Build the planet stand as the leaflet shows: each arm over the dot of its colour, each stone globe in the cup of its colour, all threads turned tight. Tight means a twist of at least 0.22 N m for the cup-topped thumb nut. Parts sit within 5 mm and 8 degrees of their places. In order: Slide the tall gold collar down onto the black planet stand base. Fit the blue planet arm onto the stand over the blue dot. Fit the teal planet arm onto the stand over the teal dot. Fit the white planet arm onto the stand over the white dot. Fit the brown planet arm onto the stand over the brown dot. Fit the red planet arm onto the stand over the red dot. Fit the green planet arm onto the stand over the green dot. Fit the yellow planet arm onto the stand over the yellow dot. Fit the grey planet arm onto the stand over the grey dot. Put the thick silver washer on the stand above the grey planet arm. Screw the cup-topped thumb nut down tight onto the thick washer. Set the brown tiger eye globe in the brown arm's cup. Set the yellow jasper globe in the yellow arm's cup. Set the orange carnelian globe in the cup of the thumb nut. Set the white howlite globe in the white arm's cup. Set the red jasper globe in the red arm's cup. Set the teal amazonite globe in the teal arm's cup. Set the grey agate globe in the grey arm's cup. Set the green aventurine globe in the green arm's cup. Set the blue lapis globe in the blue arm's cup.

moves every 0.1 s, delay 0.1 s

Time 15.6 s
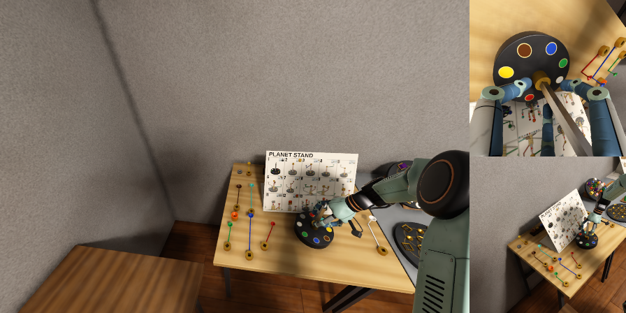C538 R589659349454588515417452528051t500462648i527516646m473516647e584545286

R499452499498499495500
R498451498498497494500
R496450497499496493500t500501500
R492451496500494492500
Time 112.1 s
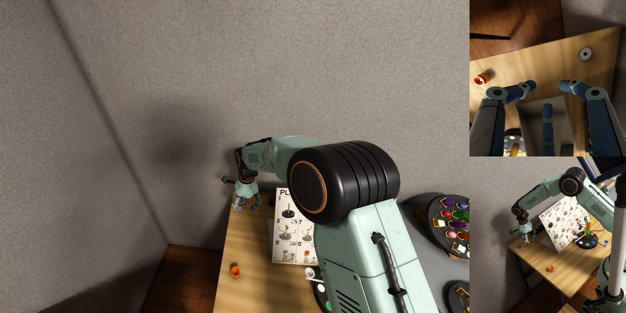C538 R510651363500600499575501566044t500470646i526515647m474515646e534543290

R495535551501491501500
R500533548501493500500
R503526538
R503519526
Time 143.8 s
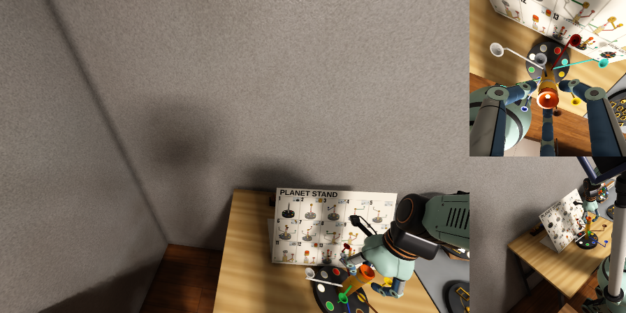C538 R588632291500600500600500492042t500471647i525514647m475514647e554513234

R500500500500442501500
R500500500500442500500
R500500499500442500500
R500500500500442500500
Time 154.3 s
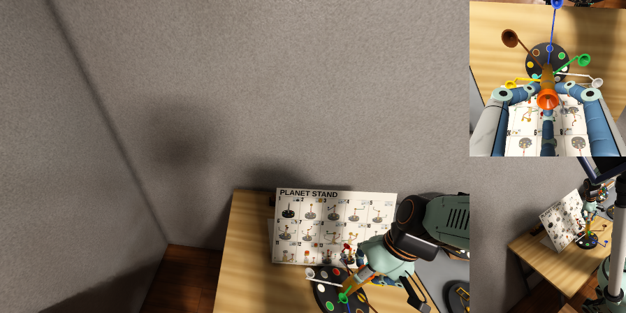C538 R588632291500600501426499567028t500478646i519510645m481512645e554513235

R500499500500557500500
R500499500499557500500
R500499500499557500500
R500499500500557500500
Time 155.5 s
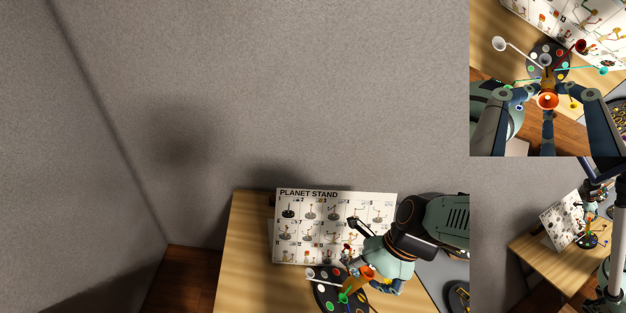C538 R588633291500600501598500483028t500478646i519510645m481511645e554513235

R500499499499557500500
R500499499500557500500
R500499499500557499500
R499499500499557499500
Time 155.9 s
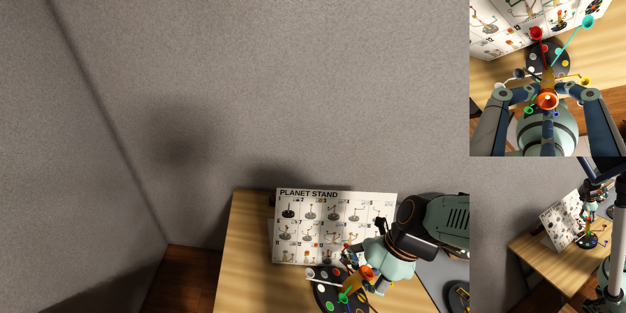C538 R588633291500600501551501414028t500478646i519510645m481511645e554513235

R499499500500557500500i482493491
R500499500500553500500
R500499500500534500500
hold
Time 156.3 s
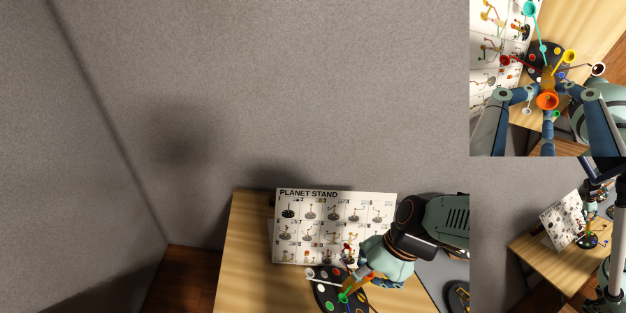C538 R588633291500600501475501403028t500478646i518511645m481511645e554513235

Rt500510496i484494493m514491493
R499499500500500500500t500508497i487496495m511492495
hold
Rt500506498i490497496m509494496
R500499500500499500500t500502499i496499499m503498499
R500499500500497500500t500499500i501500500m499501500
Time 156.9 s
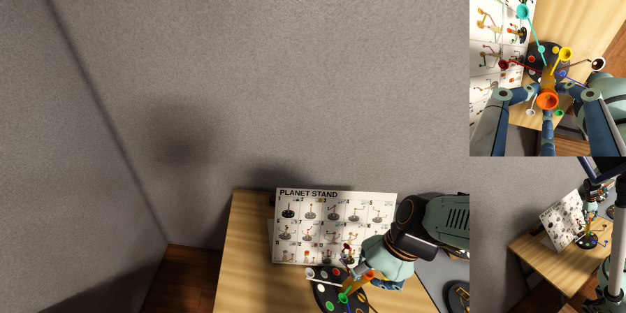C538 R588633291500600501471501404028t500478646i519511646m480511646e554513235

R499500500500493500500t500497500i503501500m498502500
R499500500500486500500t500497500i503502500m498502500
R500500500500468500500
R500500500500451500500
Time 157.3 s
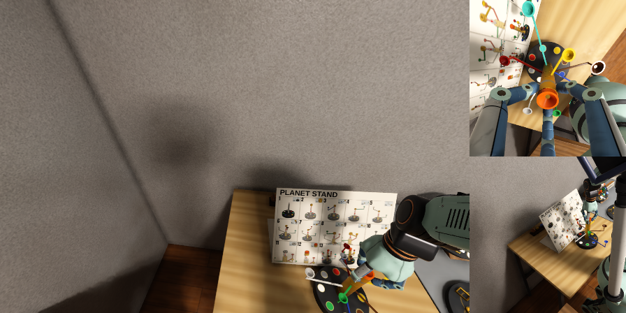C538 R588633291500600501482501402034t500475646i521512646m479513646e554513235

R500500500500444500500t500498500i502501500m498501500
R500500500500443500500
R500500500500442500500t500498500i502501500
R500500500500443500500
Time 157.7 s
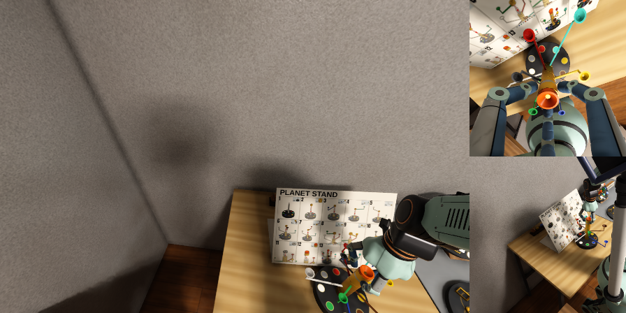C538 R588633291500600501557500418038t500473646i523514646m477514646e554513235

R500499500500443501500m499500501
R500499500500443501500
R500500500500442500500
R500501500500442500500
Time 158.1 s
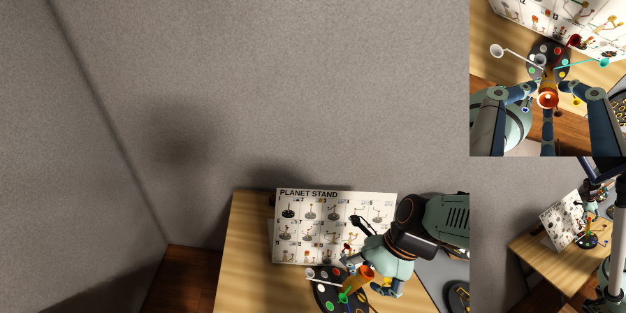C538 R588632291500600501600500491041t500472646i524514646m475514647e554513235

R500500500500442500500
R500500500500443500500
R500500500500443501500
R500500500500442501500
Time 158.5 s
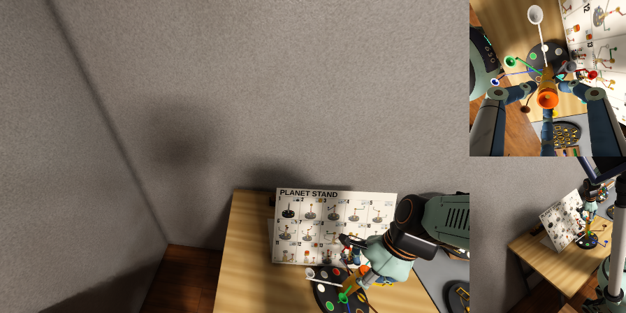C538 R588632291500600501572499570041t500472646i524514646m475514647e554513235

R500500500500443500500
R500500500500443500500
R500500500500442500500
R500500500500442500500
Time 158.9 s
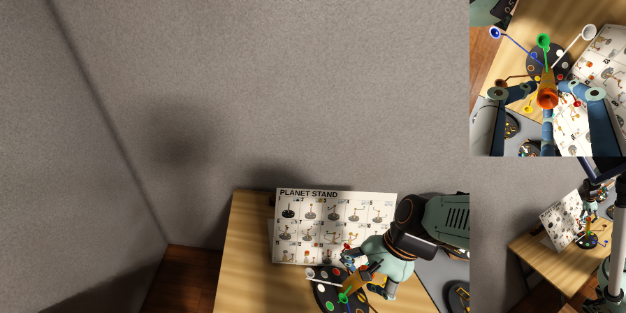C538 R588632291500600500493500600041t500472646i524514646m475514647e554513235

R500500500500443500500
R500500500500442500500
R500500500500443500500
R500500500500442501500
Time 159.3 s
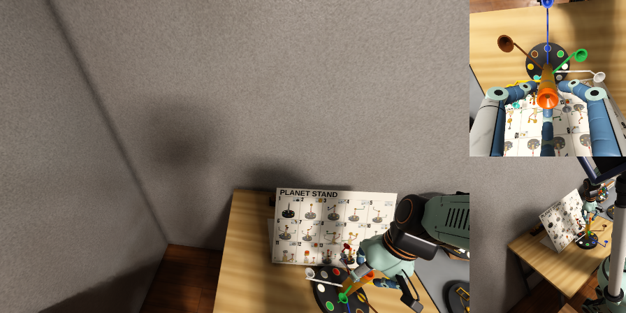C538 R588632291500600500419500559041t500472646i524514646m475514647e554513235

R500500500500443501500
R500500500501442500500
R500500499501443500500
R500500499500446500500
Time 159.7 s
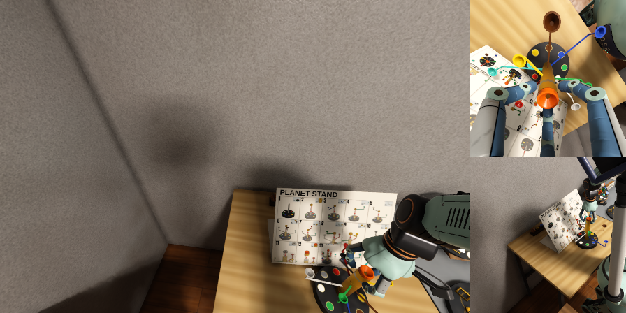C538 R588632291500600501403500477041t500472646i524514646m475514647e554513235

R500500500500466500500
R500500501500488500500
hold
hold
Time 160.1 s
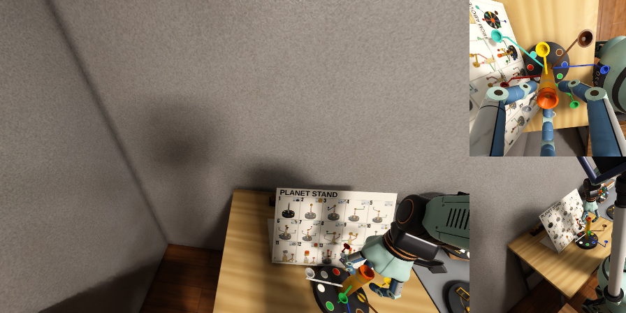C538 R588632291500600501427500432041t500472646i524514646m475514647e554513235

R500499499t500504501i497498501m505497500
R500499499500501500500
R500499500500503500500t500504500i496498500m505497499
R500500500500505500500t500506500i495497500m505497500
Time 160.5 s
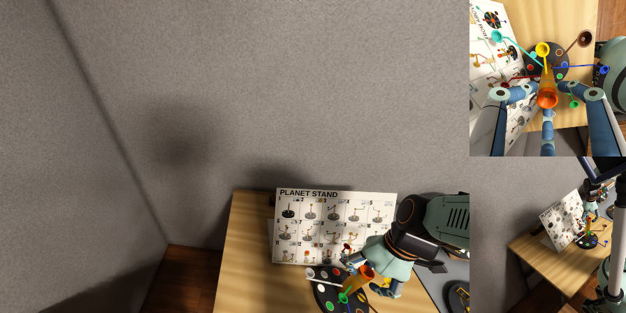C538 R588632291500600501427500432036t500474647i523513647m478512647e554513235

R500500500500510500500t500501500i495497500m501500500
R500501500500519500500
R500502500500535500500t500506497i493496497m508495496
R500504500500549500500t500516493i482491490m518488490
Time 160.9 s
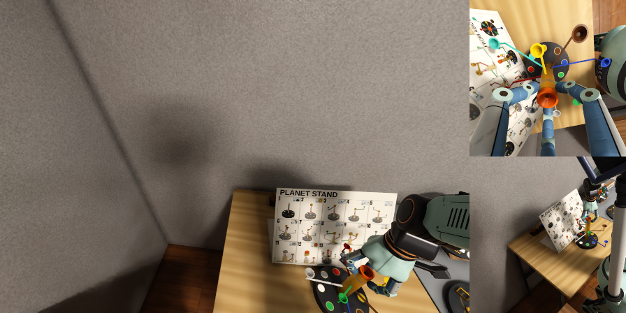C538 R588632291500600501416500445032t500475647i520511648m480512647e554513235

R500503501500554500500t500521490i477488485m524483485
R500502500499556500500t500522489i475488484m525482483
R500501500499557500500t500524488i472487482m527481481
R500501500500556500500i471486481m528480480
